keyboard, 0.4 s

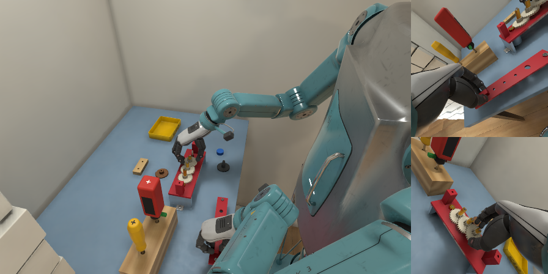R -52 564 576, -3 100 -1, -100 -3 -9, 35, tips 15 21 124, 23 71 125, 7 70 125. L 27 593 294, 0 100 0, 100 0 -7, 7, tips 15 -36 124, 24 -57 125, 6 -59 124. Base. Camera 657, 0 63 77, 100 0 0

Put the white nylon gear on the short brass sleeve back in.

R> r7 x3 L> x7
